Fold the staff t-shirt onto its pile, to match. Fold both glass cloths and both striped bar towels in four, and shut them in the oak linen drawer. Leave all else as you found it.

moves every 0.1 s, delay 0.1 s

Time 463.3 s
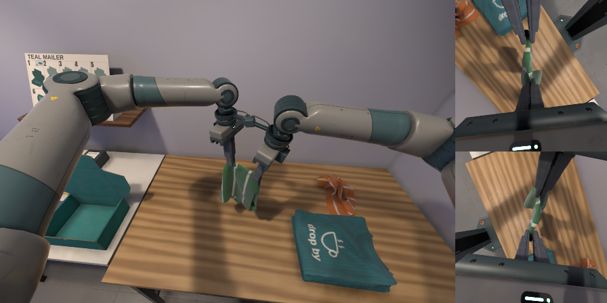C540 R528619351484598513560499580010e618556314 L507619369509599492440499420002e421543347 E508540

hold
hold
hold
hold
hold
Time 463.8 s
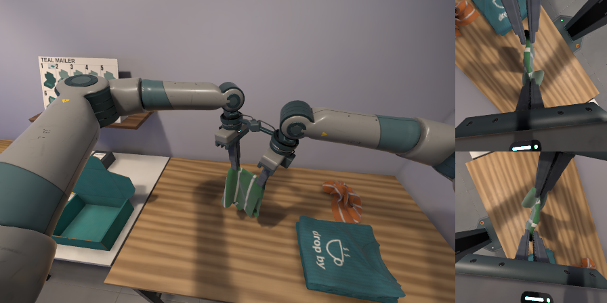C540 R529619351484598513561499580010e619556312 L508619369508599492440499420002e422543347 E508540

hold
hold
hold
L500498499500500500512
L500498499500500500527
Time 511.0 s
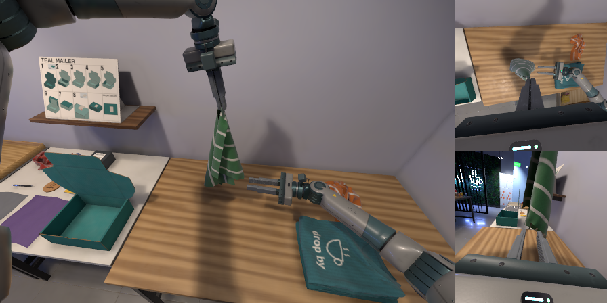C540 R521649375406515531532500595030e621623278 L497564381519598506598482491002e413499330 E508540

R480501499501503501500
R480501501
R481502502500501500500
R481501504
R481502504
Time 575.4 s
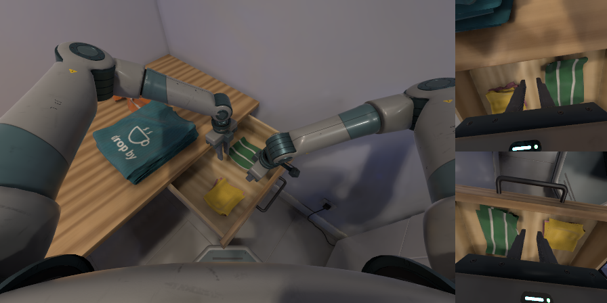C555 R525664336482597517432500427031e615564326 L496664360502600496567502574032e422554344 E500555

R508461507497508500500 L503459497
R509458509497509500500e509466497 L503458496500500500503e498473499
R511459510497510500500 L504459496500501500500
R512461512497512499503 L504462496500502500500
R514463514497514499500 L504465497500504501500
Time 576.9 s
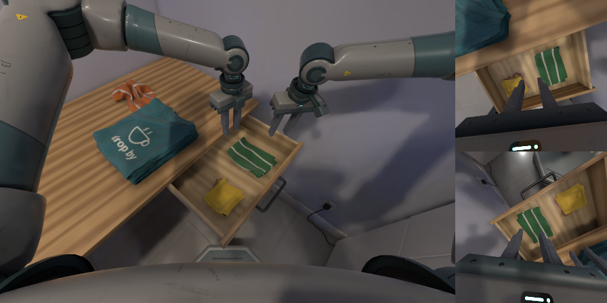C555 R547620358492599508401493488044e627535317 L504622361499600498581502558035e426529342 E500555

R516485518497519499503 L507487502501507500500
R515487515498519499500 L507489501500506500500
R515488515498519499500 L506491500500506500500
R514489514498519499500 L506492499500506500500
R513490514498519499503e497494501 L506492500500505500500
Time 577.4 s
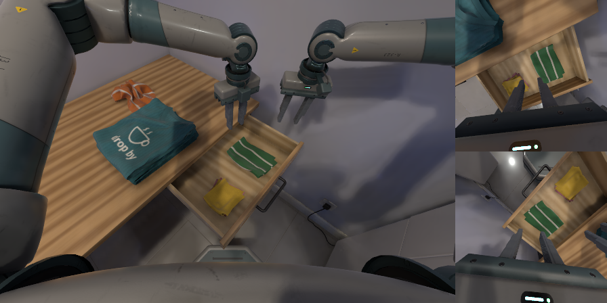C555 R555615366495600505402494517047e628532316 L508617362499600499587502550035e429527342 E500555

R512490513499520499500e497493501 L506492500500505500500
R512491513499520499500 L506492500500505500500
R512492512499519499500 L506493499500505500500
R512493512498519499503 L506494499500505500500
R511493511498519499500 L506495500500506500500
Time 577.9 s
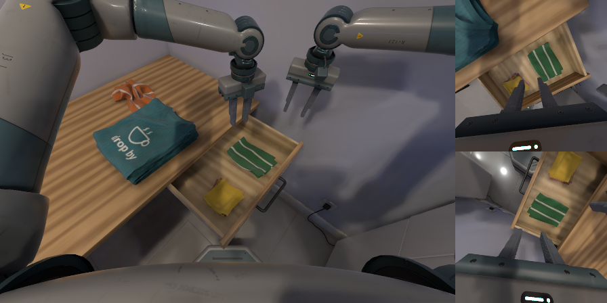C555 R561611372497600504411496546053e627530316 L511614362499600498590502543035e432527342 E500555

R509494510499519499500 L506495500500506499500
R508495509499518499500 L505496499500505499500
R507497508499517499500 L505497498500504500500
R505497506499514500500 L504498498500504500500
R504498503500510500500
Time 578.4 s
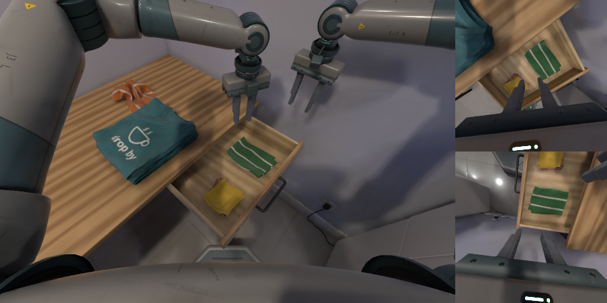C555 R565609377499600501428498569053e626529317 L513613362499600498593502536035e434527342 E500555

R502499501500505500500 L501499499
hold
hold
hold
hold
hold
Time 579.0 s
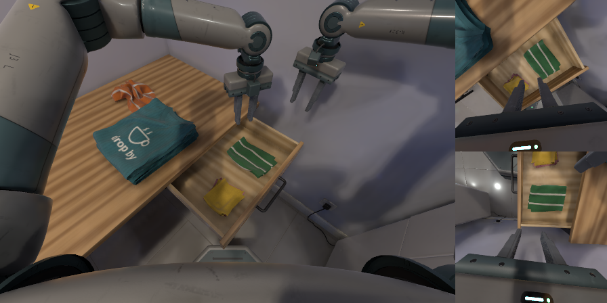C555 R566609378499600501432499574053e626529317 L514613362499600498594502534035e434527342 E500555

B504504505
B511510513
B519518523
B527525532
B533532540
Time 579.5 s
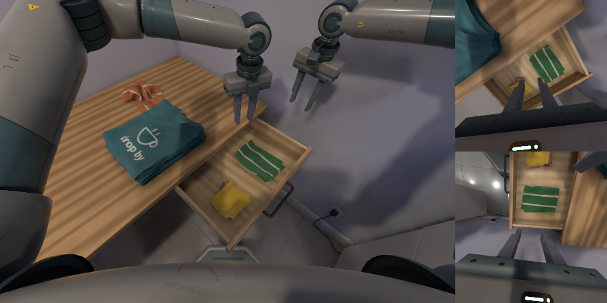C555 R565609378499600501432498573053e624530318 L513613363499600498594502534035e432527344 E500555

B539537547
R499498498 B543542553
B545545557
B547547560
B548547561
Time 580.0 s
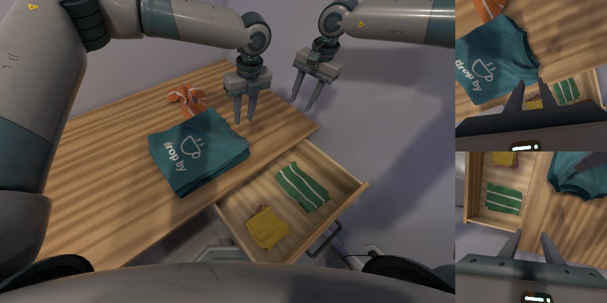C555 R566609378499600501432498573053e625529317 L514613362499600498594502534035e433527342 E500555

B547547560
B545545557
B542542553
B538537548
B533532541
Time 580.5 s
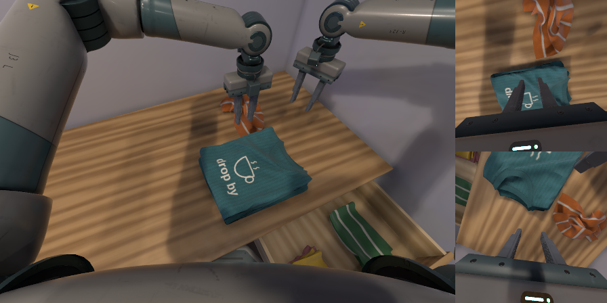C555 R566609377499600501432499574053e627529316 L514613362499600498594501534035e435527341 E500555

B527525533
B519518524
B511511514
hold
hold
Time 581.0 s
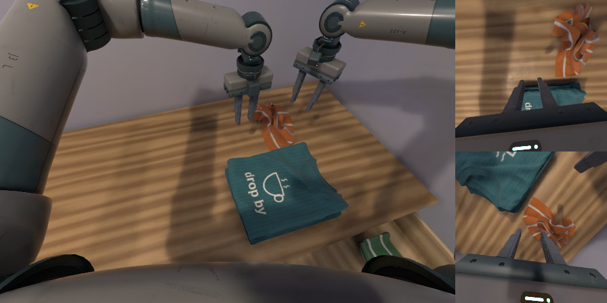C555 R566609377500600501432499574053e627529315 L515613361500600498594501534035e435526341 E500555

hold
hold
hold
hold
hold
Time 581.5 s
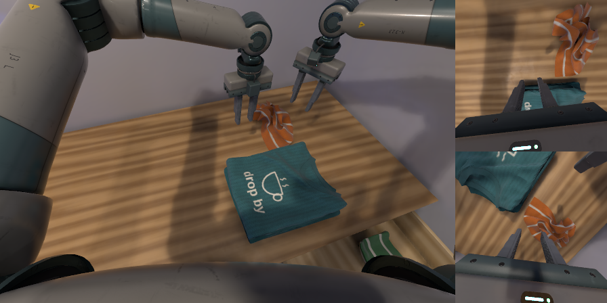C555 R566609378499600501432499573053e626529317 L514613362499600498594502534035e434527342 E500555

hold
hold
hold
hold
hold
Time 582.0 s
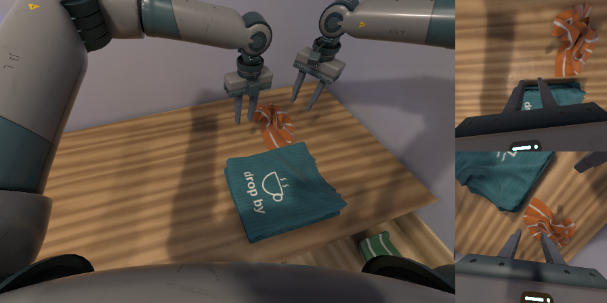C555 R566609378499600501432498573053e626529317 L514613362499600498594502534035e434527342 E500555

E495498
E477488
E451473
E432463
E434463
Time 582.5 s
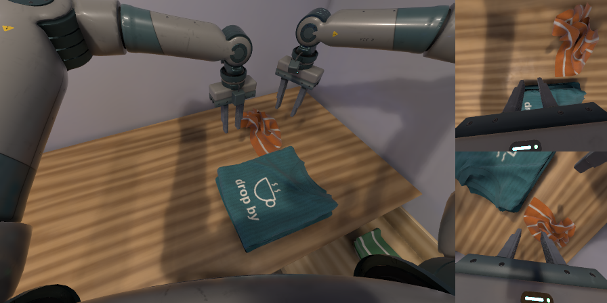C550 R542611385499600501421499562053e611531335 L493614362499600498587502549035e418528329 E491550

E455475
hold
hold
hold
hold
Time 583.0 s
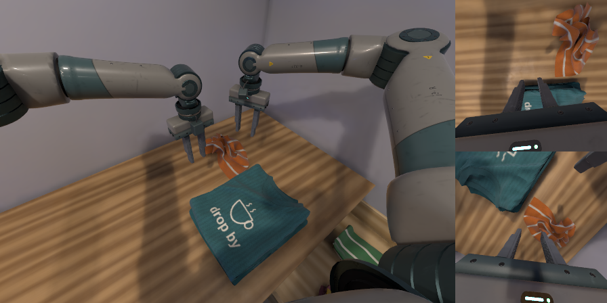C545 R518612389499600501413499549053e594533350 L473616358500600498579502562035e403530314 E482545

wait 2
R501499500500500501500 L501499499500502500500
R502499502500500503500 L502500500500505500500
R504499506500499506500 L504501501500509500500
R505500509500499509500 L505502502500512500500
R507500511500499511500 L507502502500515499500
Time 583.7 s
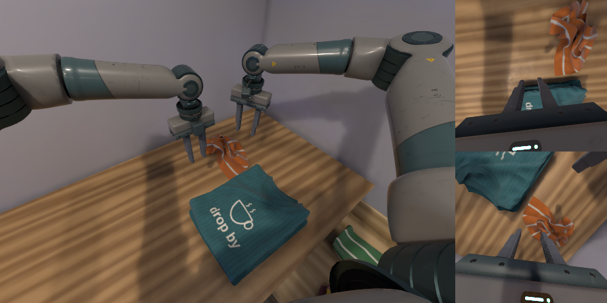C545 R519613391493600501413493548053e598534349 L475616359499600498584502554035e405531315 E482545

R507501512500499512500 L508503502500517499500
R507501512501499512500 L508504503500518499500
R506502512501499512500 L508504503501518500500
R506503512500499512500 L509505503501518500500
R506503512500499512500 L510506502500518500500
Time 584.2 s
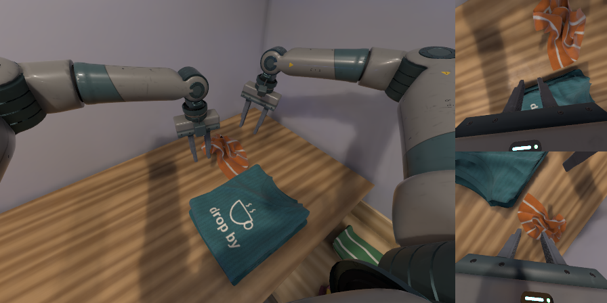C545 R522614397474597501415477547053e607541345 L478618361500600498596501529035e408535317 E482545

R506503512500499512500 L509506503500518499500e511508505
R505504512501499512500 L509506504500518499500
R504504511500499512500 L509506503501518499500
R504504511500499512500 L510507503500518500500
R504505511500499512500 L510507503500518500500
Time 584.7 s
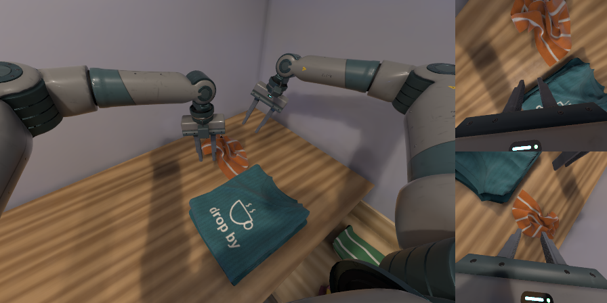C545 R525616403457590500419462545053e613548342 L483622363500600498600500502035e412538319 E482545

R504506511501499512503 L510507503500518500500
R503505511501499513500 L511507503501518499500
R503505510500499513500 L510508504501518499500
R503506510500499513500 L511508504500518499500
R504508511500499512500 L511508504500518500497
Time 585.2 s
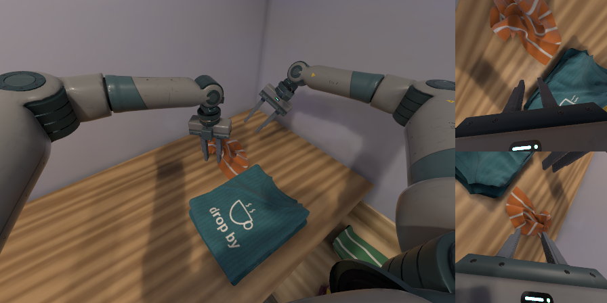C545 R526619408440580499427447544056e616556339 L488626365500600498596499474035e417542321 E482545

R504509511501499512500 L512509504500518500497e517508504
R503510511501499512500 L512510504501518500500
R502511510500499513500 L512511503501518499500
R501512510500499513500 L512512503500517499500
R500513510500499512500 L512513504500517499500
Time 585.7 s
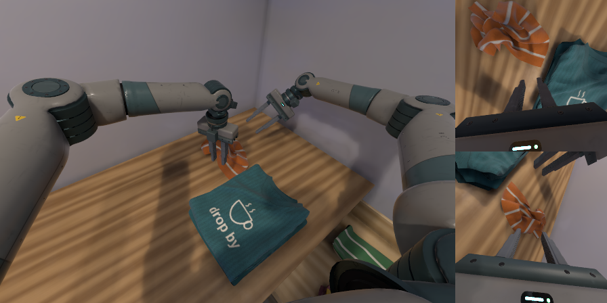C545 R528624413426568498438434542056e616565339 L493630367500600498586499448032e423546322 E482545

R499514510501499512500 L512513504500518500500
R498515509500499512500 L512515503501518500500
R497516508500499513500 L513516502501518500500
R494518508500499512500e476527508 L513519502501516499500
R490521507501499512500e471528510 L513523502500514499500
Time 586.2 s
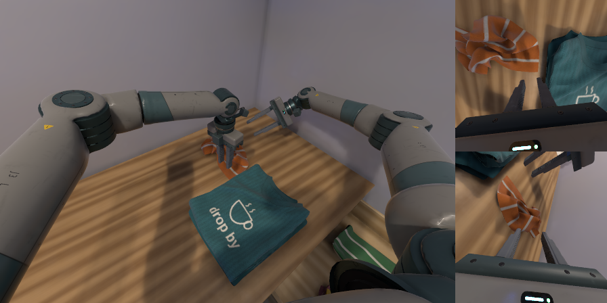C545 R527631418415552497451423541056e610576340 L499638369500600498568499427032e430552323 E482545

R485524506501499511500 L512526501500511500500
R483526504500499511500 L512528500500509500500
R484523503500499508500 L510524499501506500500
R488516502500500506500 L507519499501504500500
R492508500
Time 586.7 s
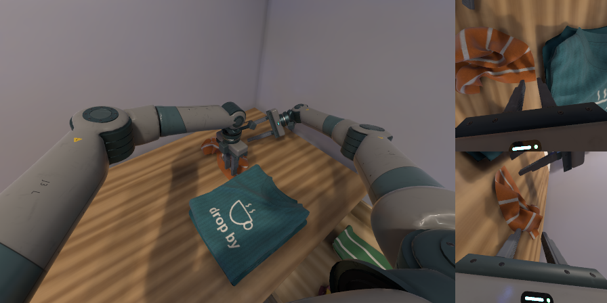C545 R521642421408539495462416540056e597588344 L504649369500600498558498419032e436561323 E482545

L501504498
hold
hold
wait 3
R499498497
R499497497 L499498498
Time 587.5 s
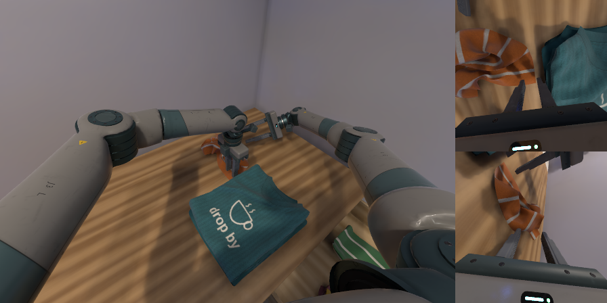C545 R521644421408538495463416540056e596589344 L505651369499600498558499418032e437562323 E482545

hold
hold
hold
R500497498499500500500 L499499500500498499500
R501497497498501500500 L498498500500495500500e503498500
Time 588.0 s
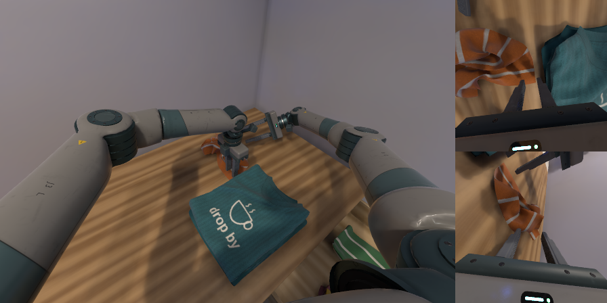C545 R521643421408538495463416540056e596589344 L505651369500600498558499419032e437562323 E482545

R503495497497502499500 L497498501500490500500
R505494496495502498497 L497497501500486500500
R507492496494503498500 L497497501500483500500
R507491495493503497500 L497497502500481500500
R507491494493503497500 L497498502500480500500
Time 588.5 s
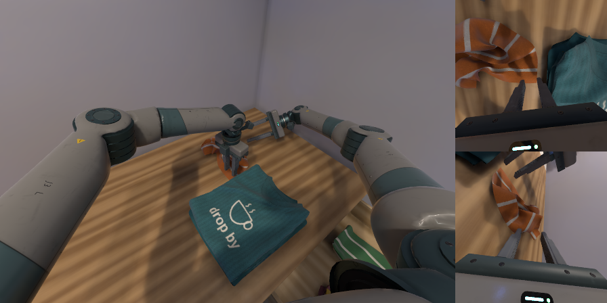C545 R523641420408540496463420548053e600587343 L503650370500600498574499433032e436561323 E482545

R507489494493503497500 L498498501500480500500
R508489493493503498500 L497499500500480501500
R508489493493503498496 L498498500500480501500e504500500
R508489492493503498500 L498498500500480501500
R507488492492503498500 L498498500501481500500
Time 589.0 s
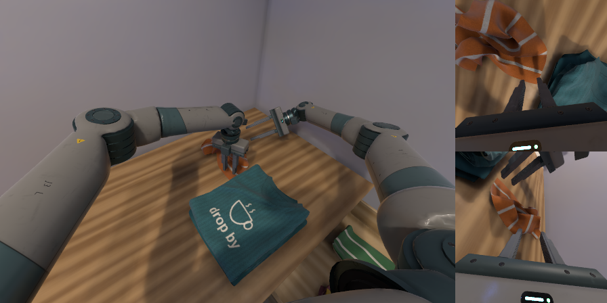C545 R527637418410543495463428558049e607583341 L503649371500600498591499459032e436560323 E482545

R507487491492503497500 L498498500501481500500
R507487491492503497497 L498499499501480500500
R507487490491504496500 L500499499500480500500e505498500
R508487490489505496500 L500499498500480500500
R508486490488505496500 L501499498500480500500
